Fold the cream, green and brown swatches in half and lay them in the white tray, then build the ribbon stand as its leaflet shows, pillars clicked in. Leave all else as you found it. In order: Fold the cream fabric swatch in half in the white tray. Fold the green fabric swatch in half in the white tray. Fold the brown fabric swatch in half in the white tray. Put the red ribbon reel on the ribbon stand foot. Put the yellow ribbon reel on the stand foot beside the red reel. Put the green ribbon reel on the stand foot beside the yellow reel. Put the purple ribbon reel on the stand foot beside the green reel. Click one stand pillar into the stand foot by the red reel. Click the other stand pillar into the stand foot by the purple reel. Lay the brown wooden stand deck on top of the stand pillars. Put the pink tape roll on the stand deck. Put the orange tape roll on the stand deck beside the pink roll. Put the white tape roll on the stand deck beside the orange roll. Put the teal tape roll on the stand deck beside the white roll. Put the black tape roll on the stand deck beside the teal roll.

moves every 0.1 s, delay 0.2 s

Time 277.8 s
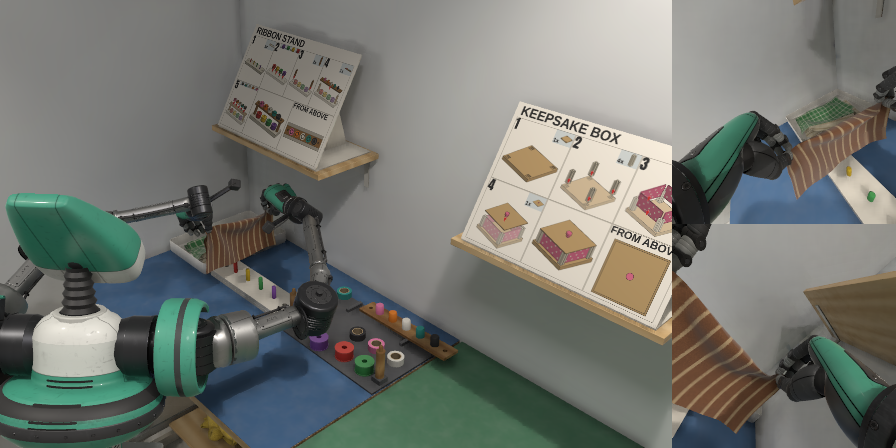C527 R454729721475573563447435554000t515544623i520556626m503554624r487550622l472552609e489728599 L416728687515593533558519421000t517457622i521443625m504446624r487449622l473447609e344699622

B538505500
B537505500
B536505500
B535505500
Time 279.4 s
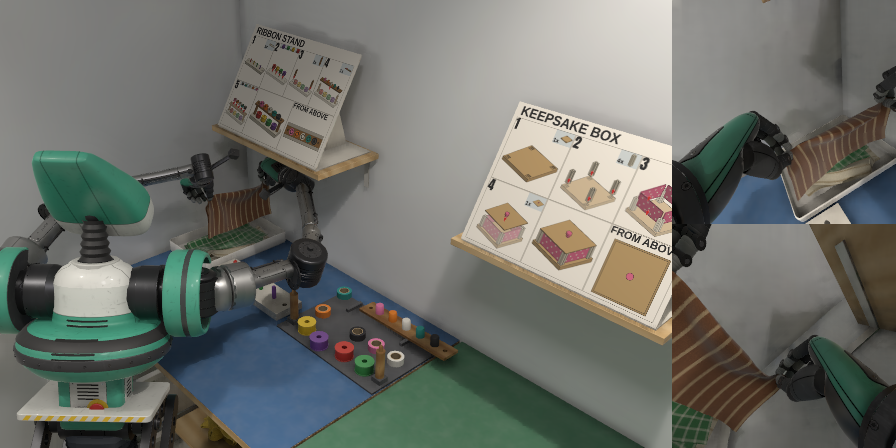C527 R447729766474573563447435554000t515544623i520556626m503554624r487550622l472552609e484728642 L410728732515593533558518421000t517457622i521443625m504446624r487449622l473447609e338699665

hold
hold
hold
hold
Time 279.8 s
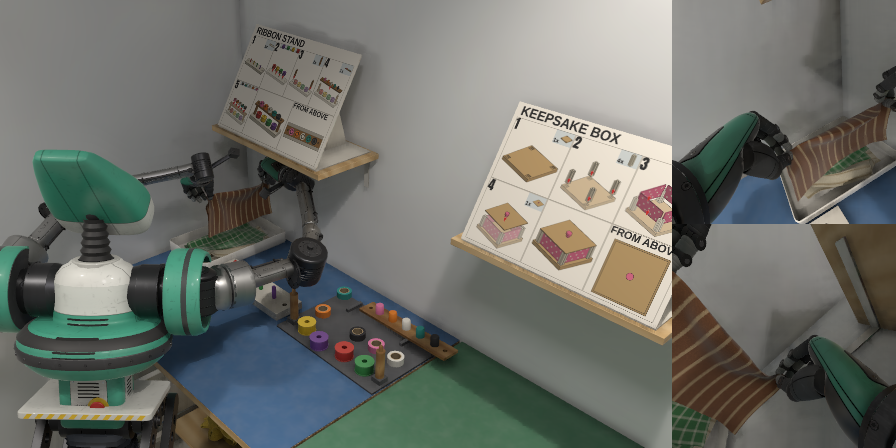C527 R447729766474573563447435554000t515544623i520556626m503554624r487550622l472552609e484728643 L410728733515593533558519421000t517457622i521443625m504446624r487449622l473447609e338699665

hold
hold
hold
hold
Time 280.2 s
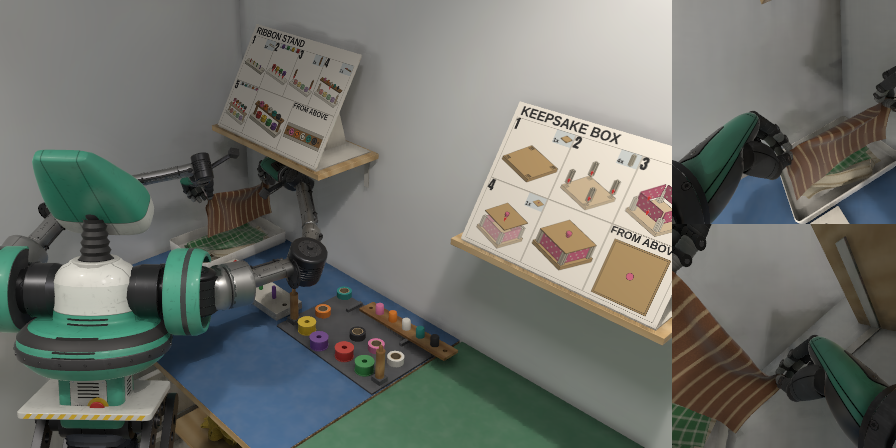C527 R447729766474573563447435554000t515544623i520556626m503554624r487550622l472552609e484728643 L410728733515593533558519421000t517457622i521443625m504446624r487449622l473447609e338699665

hold
hold
hold
hold
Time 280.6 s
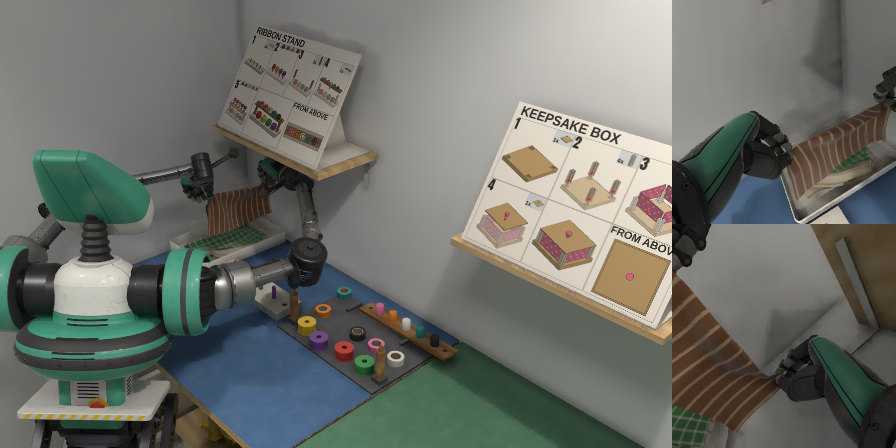C527 R447729766474573563447435554000t515544623i520556626m503554624r487550622l472552609e484728643 L410728733515593533558519421000t517457622i521443625m504446624r487449622l473447609e338699665

hold
R500502499 L501502499
R501504498499500500500 L501505498
R503507497498500499500 L503508497499500500500
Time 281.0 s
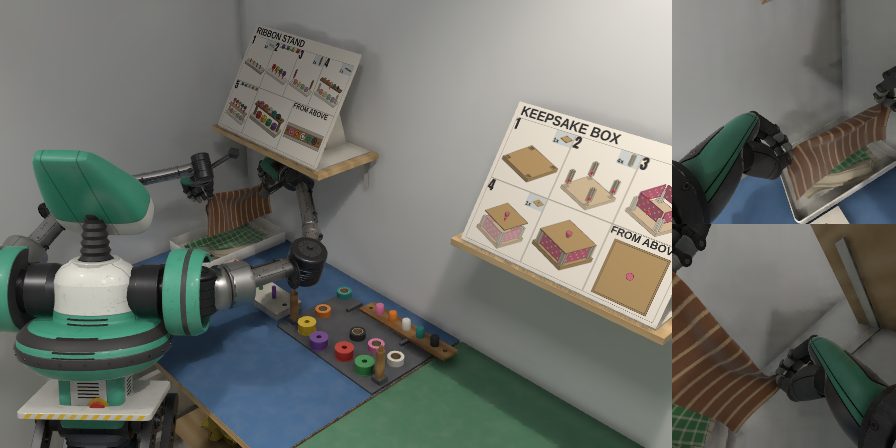C527 R447730766474573563447435554000t515544623i520556626m503554624r487550622l472552609e484728642 L410728733515593533558519421000t517457622i521443625m504446624r487449622l473447609e339699665

R503509497498500499500 L503510497
R503511497498500499500 L504511497499499500500
R504511496498500499500 L503512497
R504510496498500499500 L503511497499499500500
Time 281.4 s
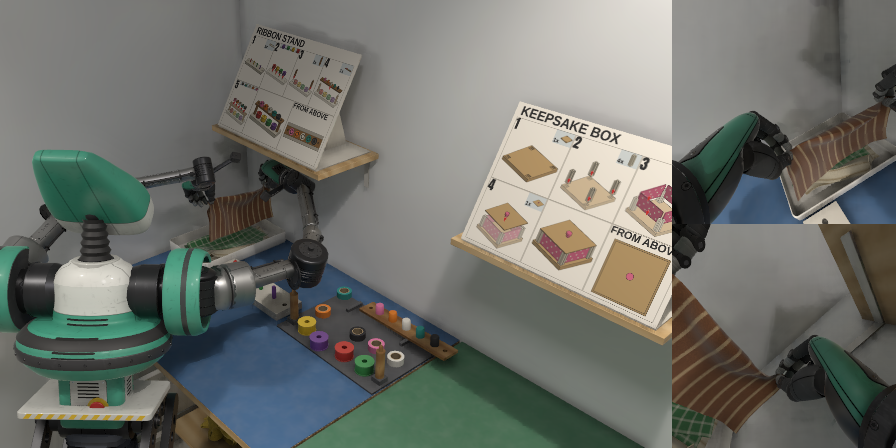C527 R448733765475575561447437556000t515544623i520556626m503554624r487550622l472552609e484729642 L411732732514594532558518421000t517457622i521443625m504446624r487449622l473447609e339701666

R503511496498500499500 L504512496
R503511496497500499500 L504511496499500501500
R503510497 L504511497499500501500
R502508497498500499500 L503509498
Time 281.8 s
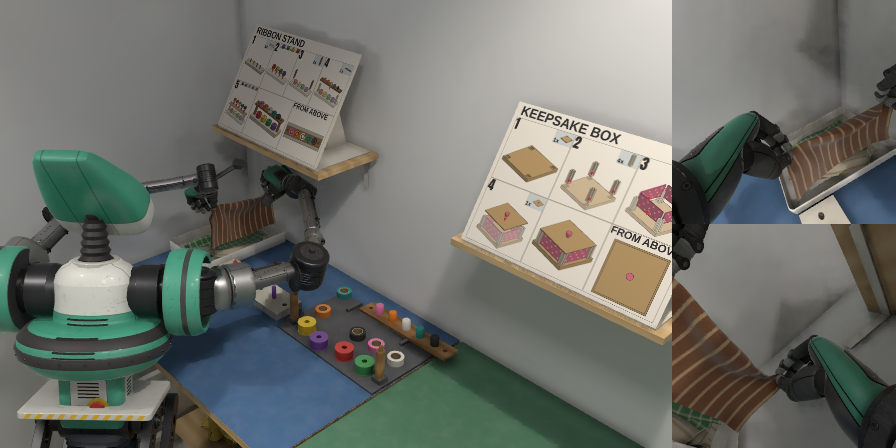C527 R450738763476577559446439558000t515544623i520556626m503554624r487550622l472552609e485730640 L413737730514594531559517421000t517457622i521443625m504446624r487449622l473447609e341704666

R501506498 L502507498
R501503498
hold
hold
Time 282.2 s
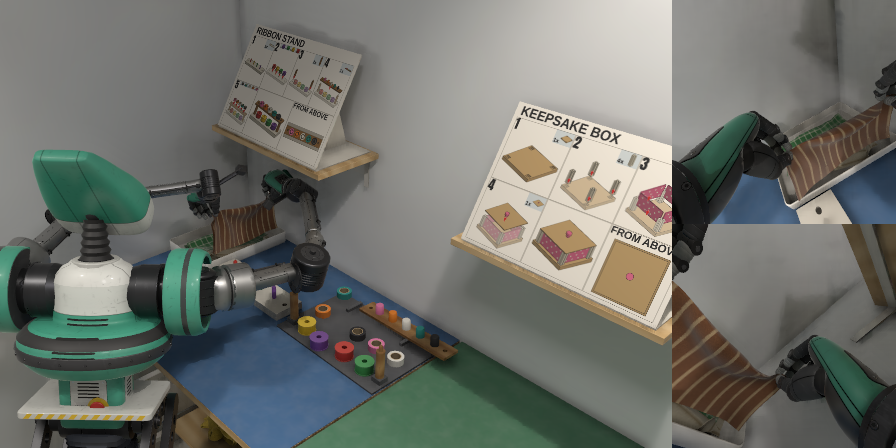C527 R451741763477579557445441559000t515544623i520556626m503554624r487550622l472552609e486730640 L414740730513594530559517421000t517457622i521443625m504446624r487449622l473447609e342705666

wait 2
R499501502499500499500 L498501501
R497503503 L497503503499500500500
R494506505498500499500 L495506505
R493508506497500499500 L494507506499500500500
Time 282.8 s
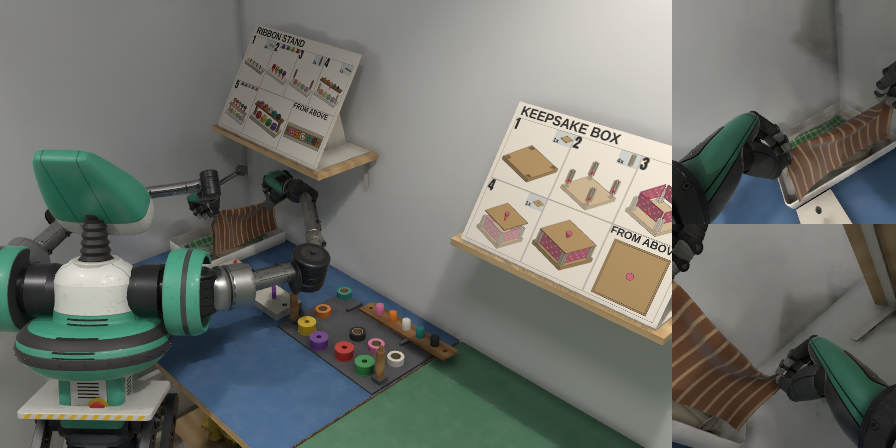C527 R451741763478579557445442560000t515544623i520556626m503554624r487550622l472552609e485730640 L413741730513594530559517421000t517457622i521443625m504446624r487449622l473447609e341705666

R493507507497500499500 L493508507
R493507507498500499500 L493508507499500500500
R493508508498501499500 L493508507499500501500
R493508508498501499500 L493507507
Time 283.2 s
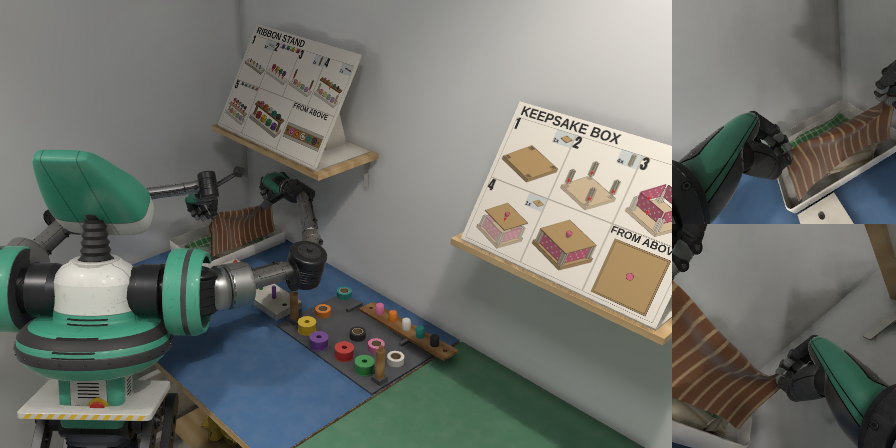C527 R448745765479581554444445562000t515544623i520556626m503554624r487550622l472552609e483730644 L411744732513595529559516421000t517457622i521443625m504446624r487449622l473447609e340707667

R492507507498500499500 L493508507
R492507507 L493508507500500501500e497500501
R492508507498500500500 L493508507
R493508507498500499500 L493507507
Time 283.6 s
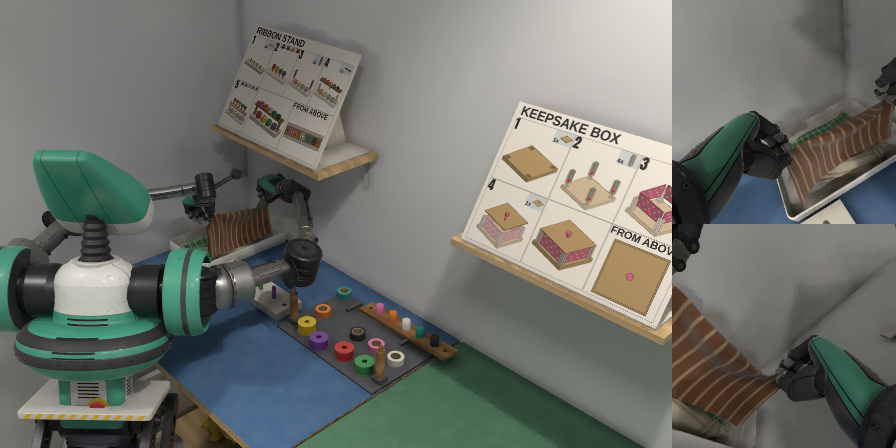C527 R445748768480583552443447563000t515544623i520556626m503554624r487550622l472552609e479731647 L408747735512595528559516421000t517457622i521443625m504446624r487449622l473447609e338708668

R493508507498500499500 L493508507499500501500
R493508507498500499500 L493508507e499509503
R494508507498501500500 L493508507500500501500e497511503
R493508507498501500500 L493509507e496511503
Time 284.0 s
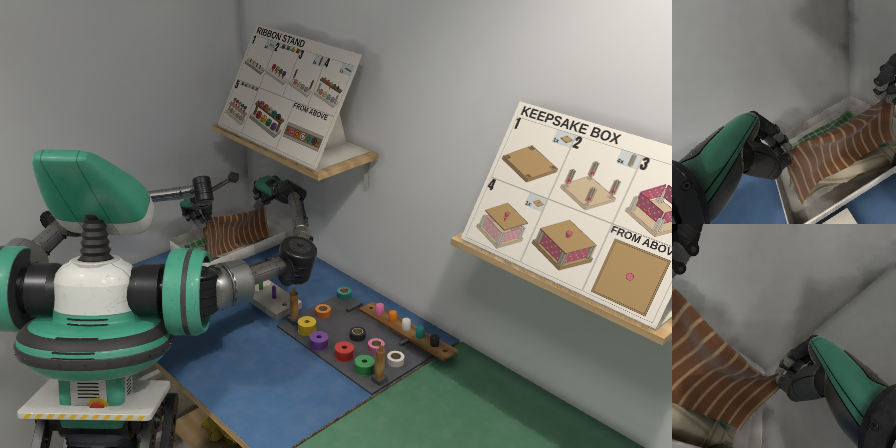C527 R442751771480585549443449565000t515544623i520556626m503554624r487550622l472552609e476731651 L405751738511596527559516420000t517457622i521443625m504446624r487449622l473447609e337710668

R493507507 L493508506500500501500
R493508506498500500500 L493508506500500501500
R494508506498500500500 L493509507500500502500
R493508507498500500500 L494509507
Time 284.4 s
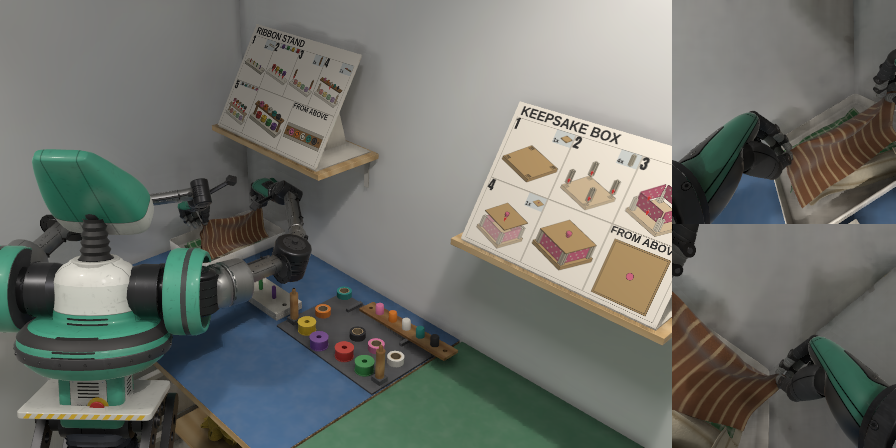C527 R440755774481586547443451566000t515544623i520556626m503554624r487550622l472552609e472732654 L402754741510596527558516420000t517457622i521443625m504446624r487449622l473447609e336713669

R494508507498501500500 L494509506500501501500
R493508506498501500500 L493508506500500501500
R493508506498500500500 L493509506500500502500e497510501
R493509506498500500500 L494509506e500512502
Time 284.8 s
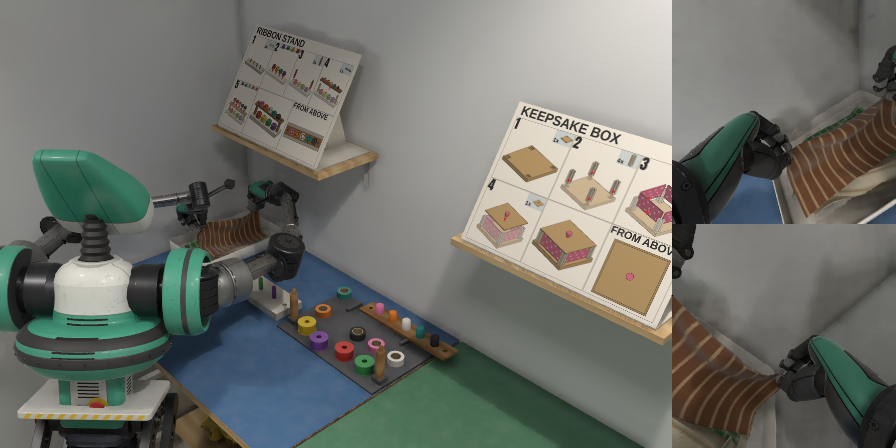C527 R437759777481588544444453568000t515544623i520556626m503554624r487550622l472552609e468732657 L400758744508596527557517420000t517457622i521443625m504446624r487449622l473447609e335715670

R494509506 L494510507501500502500
R494508506499501500500 L494508507
R494508506 L495509505501499501500
R494508506499500500500 L494509505501499502500
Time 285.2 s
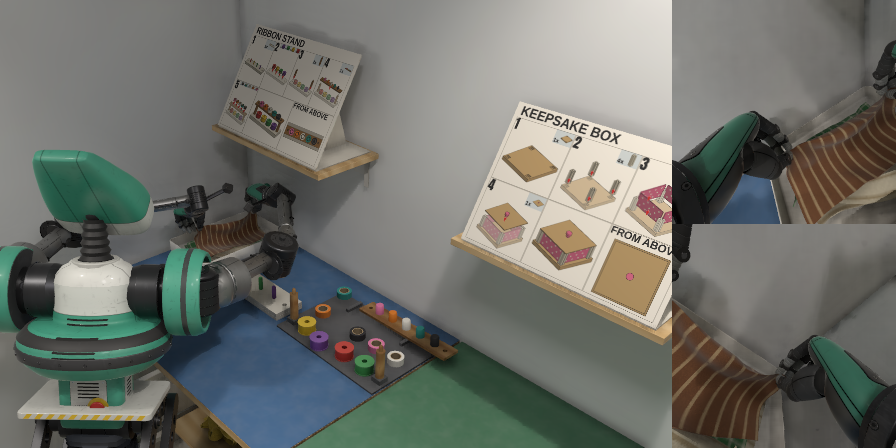C527 R434762780481589542444455569000t515544623i520556626m503554624r487550622l472552609e463733660 L397762747505596527557519420000t517457622i521443625m504446624r487449622l473447609e335719670

R494509506499500500500 L494510506501499502500
R494509506499501500500 L494510506501499502500
R494509506499501500500 L495509506e502511500
R494509506 L495508506501499502500e502512499
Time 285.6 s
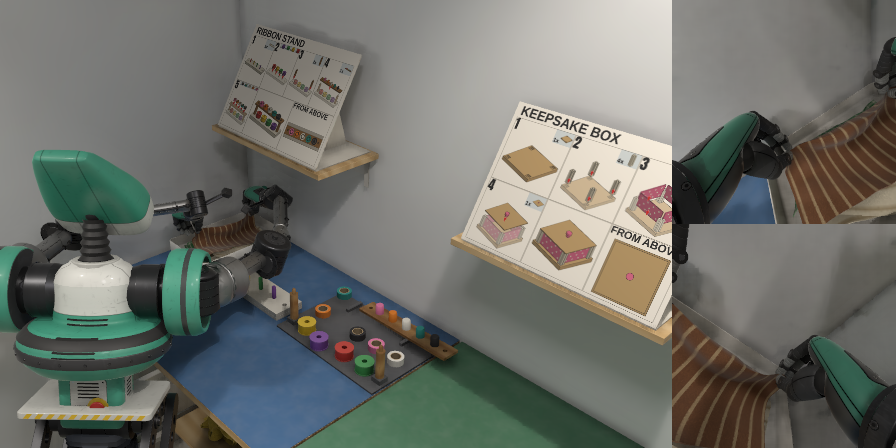C527 R432766782481589541444456570000t515544623i520556626m503554624r487550622l472552609e458734663 L395766749503596528558521421000t517457622i521443625m504446624r487449622l473447609e335721670

R494507505499500500500 L495508505
R496505504 L496506503
hold
R499501500 L500500500
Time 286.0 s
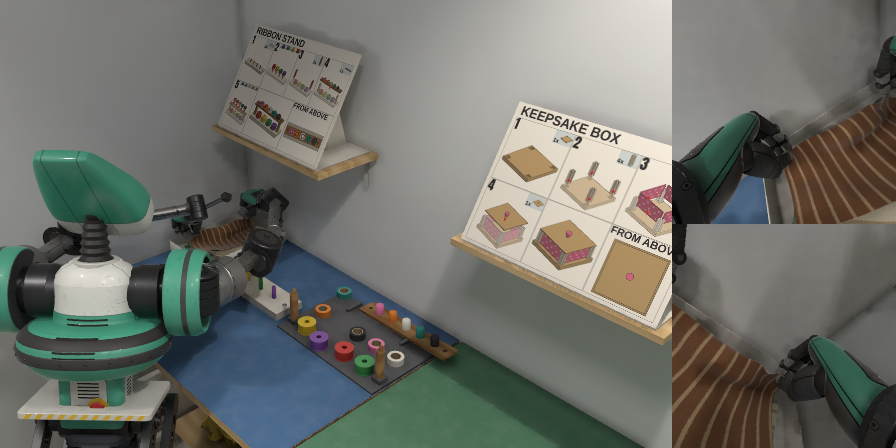C527 R430769784481590540445457571000t515544623i520556626m503554624r487550622l472552609e452734666 L393770752501596529558523422000t517457622i521443625m504446624r487449622l473447609e336725670

R500500499
hold
hold
hold
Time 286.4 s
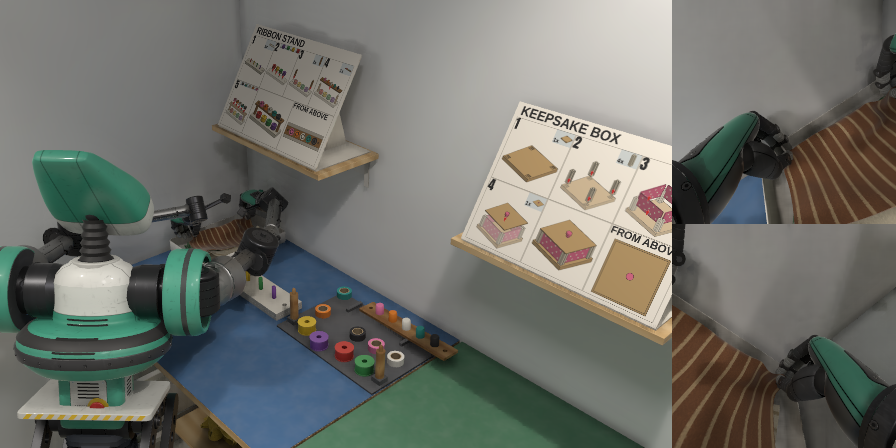C527 R429770785481590540445457571000t515544623i520556626m503554624r487550622l472552609e451734666 L392770752501596529558523422000t517457622i521443625m504446624r487449622l473447609e336725670

R499500500 L499501499
R499501501 L499502500501499501500
R498503501501501501500 L498504501
R498505501502501501500 L499505501502499501500
R499506501502501501500 L498506501502499502500
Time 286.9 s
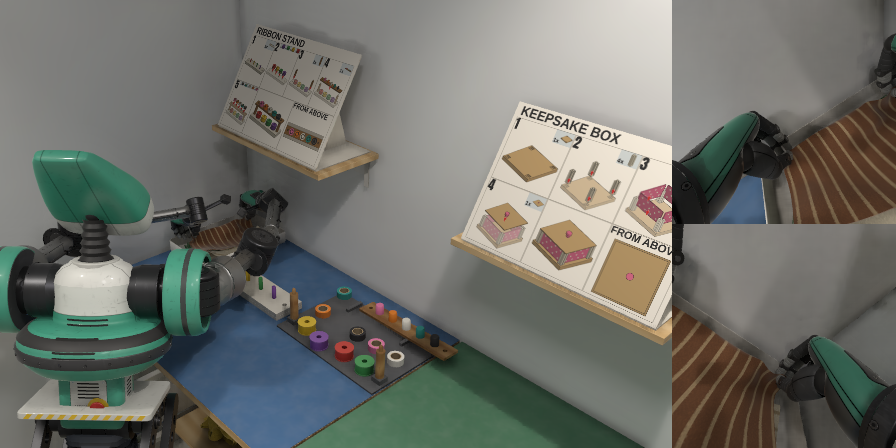C527 R429770785481589540445456571000t515544623i520556626m503554624r487550622l472552609e451734666 L392771752500595530559524423000t517457622i521443625m504446624r487449622l473447609e336726670

R498505502502501502500 L499506501
R498504501502501502500 L498505501501499501500
R498503500 L499504500
R499501500501500500500
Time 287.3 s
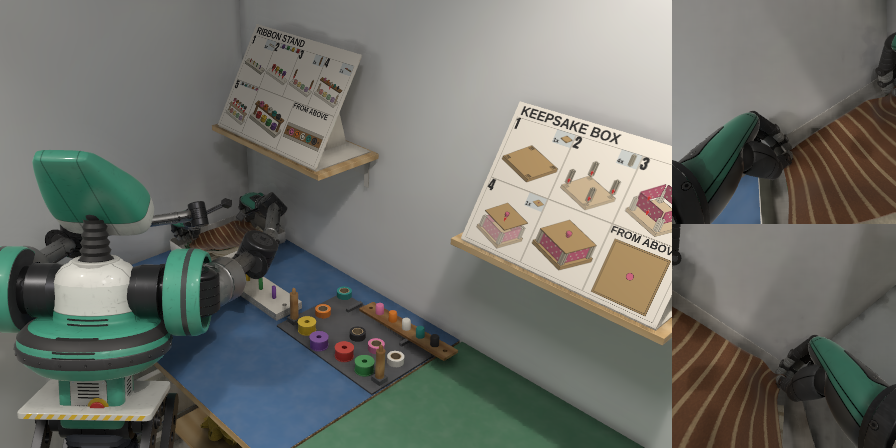C527 R428773786479588543447453571000t515544623i520556626m503554624r487550622l472552609e451737666 L391773753497595532559527424000t517457622i521443625m504446624r487449622l473447609e337727669

hold
hold
R500499500
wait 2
Rt502512495i500490496m501497499r500501500l500501500 Lt500490496i500509497m501502499r500499500l499498500
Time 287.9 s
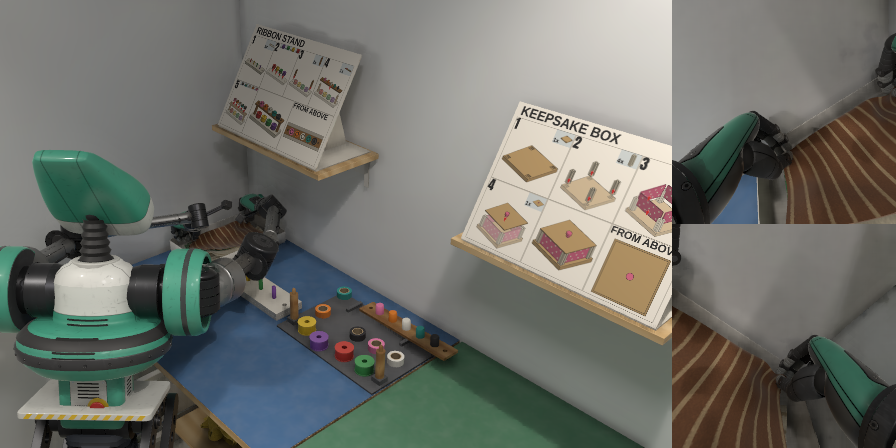C527 R428773786479588544447452570000t515544623i520556626m503554624r487550622l472552609e451737666 L391774753497595532559527424000t517457622i521443625m504446624r487449622l473447609e337727669

Rt501501499i500497498m501503500r500507501l499507501 Lt499500500i500502499m500497500r500493500l499494500
Rt500489501i500506499m500509500r500514501l500511501 Lt498511502i500495500m500491501r500489500l499488500
Rt500484502i500508500m500510501r501511500l500513500 Lt498515502i500492500m500490501r501492499l500490500
Rt500484502i500509501m500508501r500508499 Lt499515502i500492501m500491501r500491500l500492500
Rt500492501i500505501r500505499l501505499 Lt500508501m500496500l501495500
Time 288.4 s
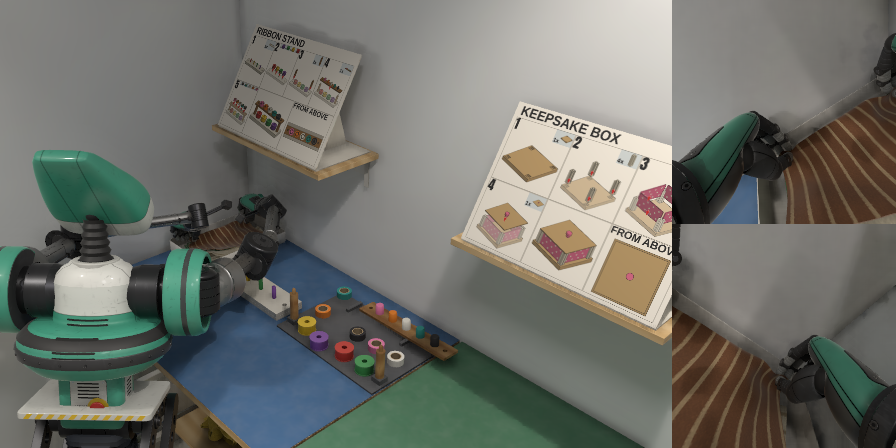C527 R428773786479588544447452570010t515536623i521561625m504562625r487561622l472562610e451737666 L391774753497595532559527424011t515465623i521439625m504438625r488440621l472437609e337727669

Rr500503500 Lt500502500
Rl500501500
hold
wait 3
R500495500 L499495500
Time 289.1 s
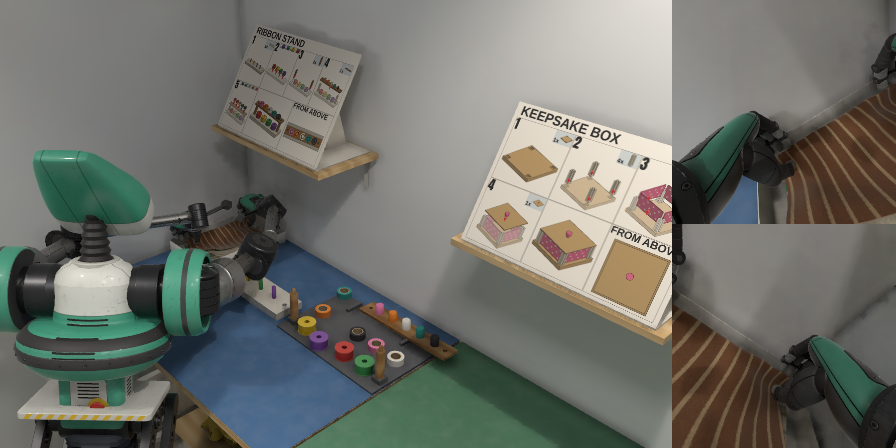C527 R428773786479588544447452570023t515528624i521565626m504566625r488566622l472568609e451737666 L391774753497595532559527424022t515472624i521435626m504434625r487434622l473432609e337727669

R500490499 L499490499
R500483499e508490498 L500483499
R500479498 L501480499
R501476498 L501477498
R501478496 L501478497
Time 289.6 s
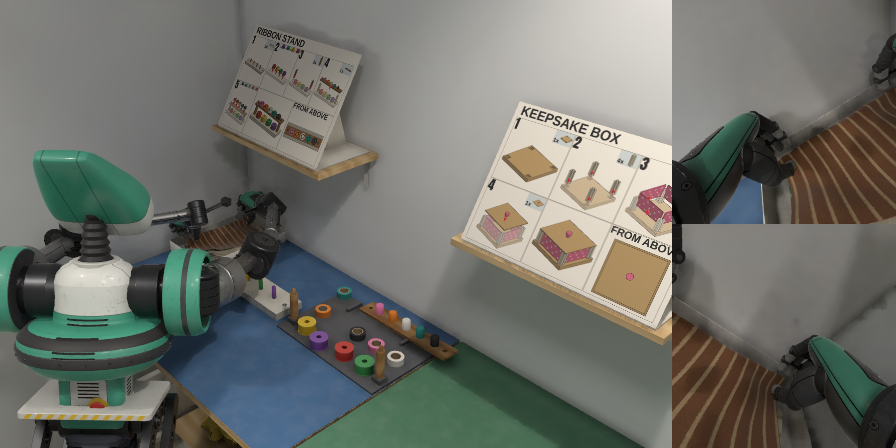C527 R428769786479588544447452570023t515528624i521565626m504566625r488566622l472568609e453734665 L391770753497595532559527424022t515472624i521435626m504434625r487434622l473432609e336725670

R503479493 L502480494499502499500
R505480489501499501500 L505481491498503498500
R507482487 L506482490498503498500
R507482486500499502500 L506482490498503498500
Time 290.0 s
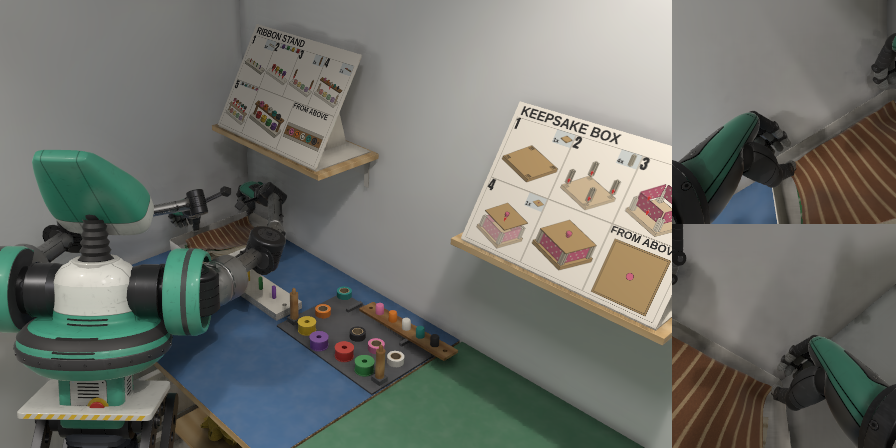C527 R429760784480588544448452571023t515528624i521565626m504566625r488566622l472568609e460731663 L392761751499595531558526423022t515472624i521434626m504434625r487434622l473432609e334721670

R506482487 L506482490498503498500
R506481487500500501500 L506482490498503498500
R506481487501500501500 L506483489498503498500
R507482486 L506482489497503498500e497488500
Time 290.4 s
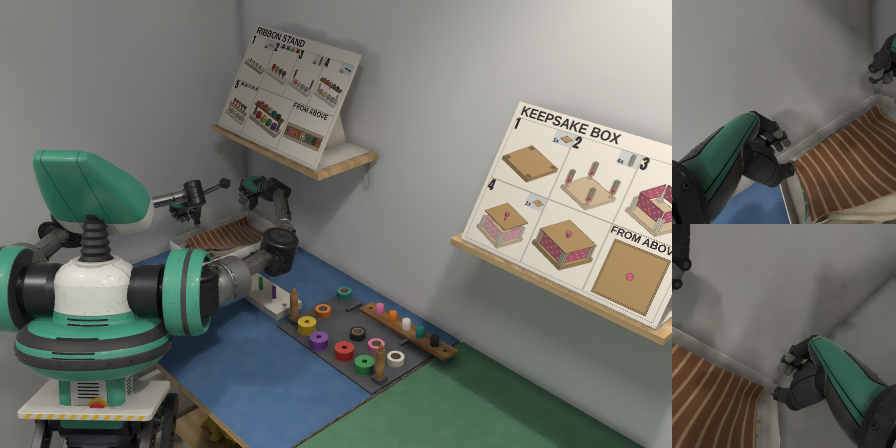C527 R432753779478587544448451570023t515528624i521565626m504566625r488566622l472568609e468729658 L395754747503596529556522420022t515472624i521434626m504434625r487434622l473432609e333718671

R507482487500499502500 L506482489497503498500e496483499
R507482487 L506482490498503497500e498485500
R506482487 L506482490498503497500e496488499
R506482487500500501500 L506483490498503498500e499489499
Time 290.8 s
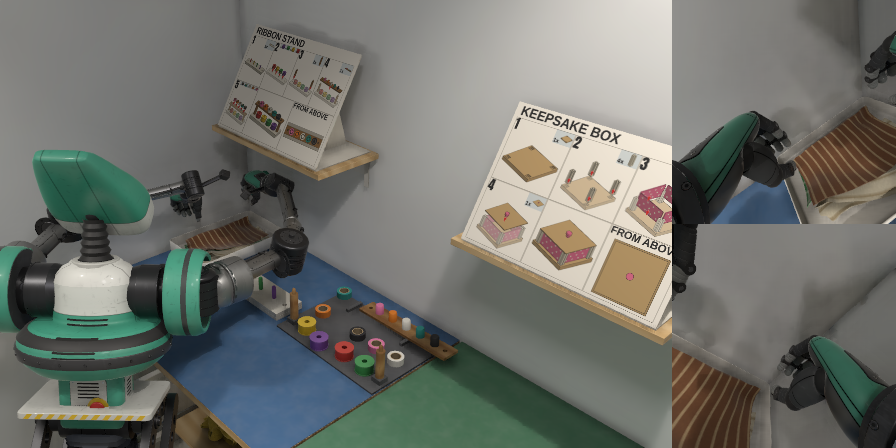C527 R435746773476586545449450570023t515528624i521565626m504566625r488566622l472568609e474727653 L397747742507597525553518417022t515472624i521434626m504434625r487434622l473432609e331713671

R505485489 L505486491498502498500e499487498
R504490492 L503489493498502499500e498488498
R502494496
L500498499
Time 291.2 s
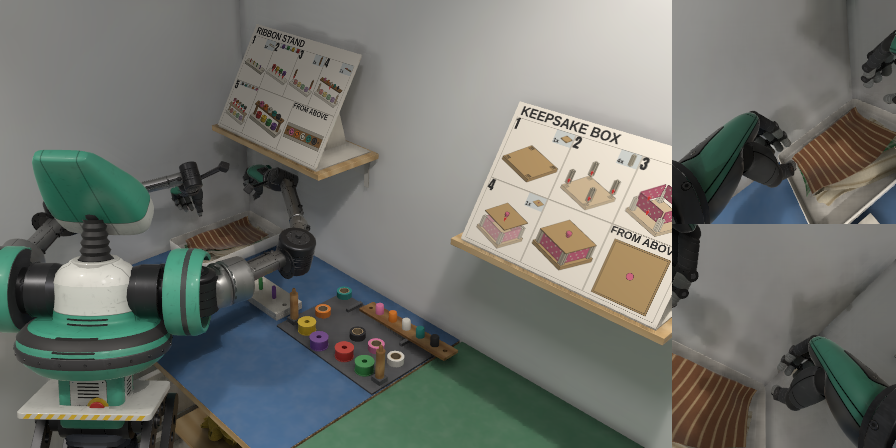C527 R437740769475586545449449570023t515528624i521565626m504566625r488566622l472568609e478725650 L400741739511597522550514415022t515472624i521434626m504434625r487434622l473432609e330708670

hold
hold
hold
R501501491499502500500t500495500i500505500m500505500r500505500l500506500
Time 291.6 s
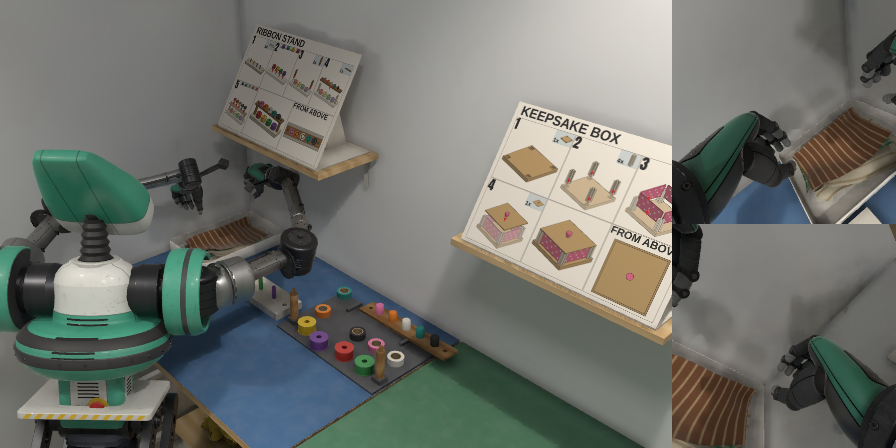C527 R437739768475586544449449570023t515528624i521565626m504566625r488566622l472568609e478725650 L400740738511597521550514414022t515472624i521434626m504434625r487434622l473432609e330707670

R503503480498505500500t500490500i500511500m500511500r500510500l500511500
R506506467496508499500t500485500i500515500m500514500r500514500l501513500e526490469
R507508459494510499500t500483500i500517500m500516500r500513500l500517500
R507510454493511499500t500485500i500514500m500514500r500514500l501511500
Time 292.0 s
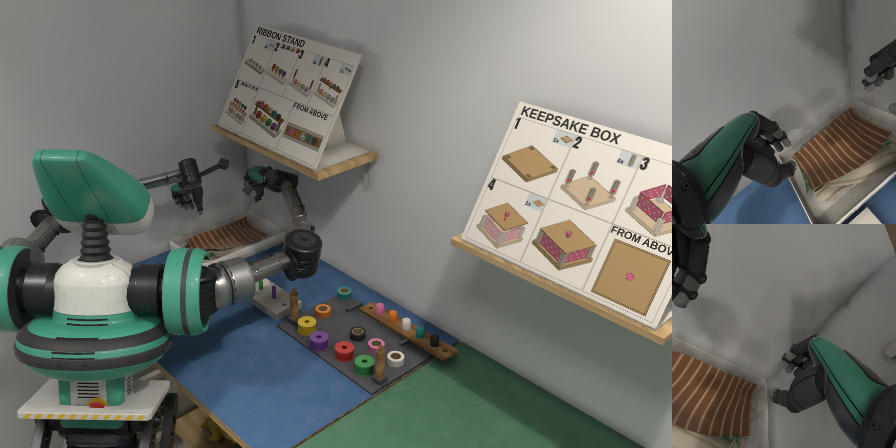C527 R439741761478587544454452574042t515519625i521575626m504575626r488575622l472578609e484723643 L400740738511597521550513414022t515472624i521434626m504434625r487434622l473432609e330707670

R507510454492512498500r500510500
R507510454492512498500l500503499
R508510455492512498500
R508507456491512499500r500501500
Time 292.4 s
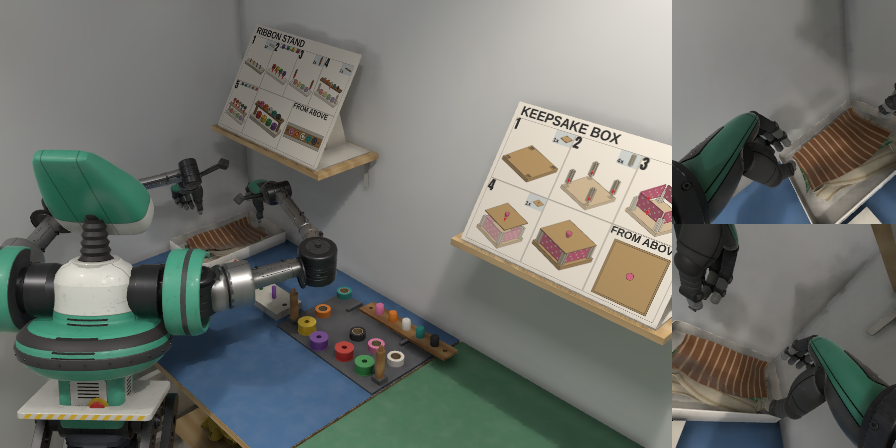C527 R442745743487592538467460585070t515504625i521589626m504589626r488589622l473589609e493721627 L400740738511597521550513414022t515472624i521434626m504434625r487434622l473432609e330707670

R508503458489513499500
R507499461488513499500
R507497462487513499500
R507496462487513499500
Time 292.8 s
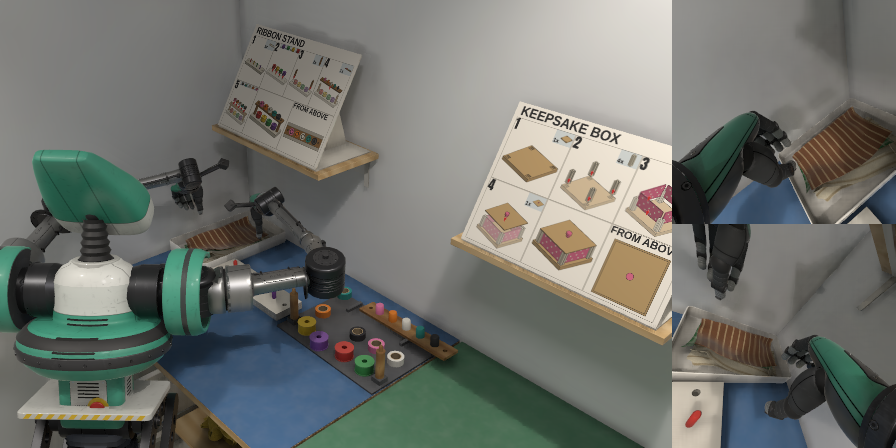C527 R446747725494596528483472594070t515504625i521589626m504589626r488590622l472592608e497720616 L400740738511597521550514414022t515472624i521434626m504434625r487434622l473432609e330707670

R508496462487513499500
R508496462486513499500
R508496463486513499500
R506497469489511499500
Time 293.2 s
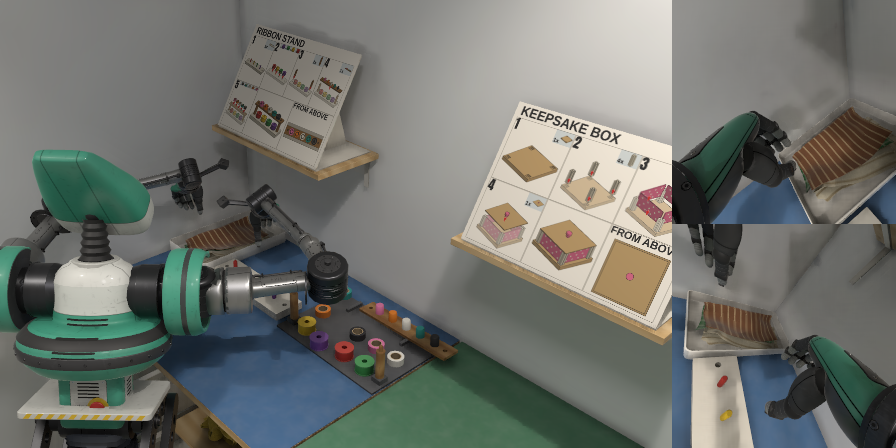C527 R449746709498599512501488599070t515504625i521589626m504589626r488590622l472592608e498719610 L400740738511597521550514414022t515472624i521434626m504434625r487434622l473432609e330707670

R504497478492508499500
R503498488495504500500
R501499495497501500500
hold
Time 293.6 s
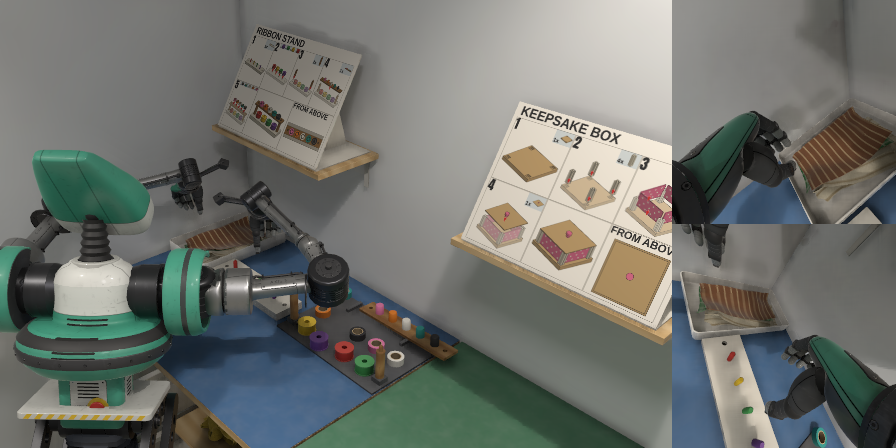C527 R451745699500600501513499599070t515504625i521589626m504589626r488590622l472592608e498719607 L400740738511597521550514414022t515472624i521434626m504434625r487434622l473432609e330707670

hold
hold
B500500497
B500502489
B500504476
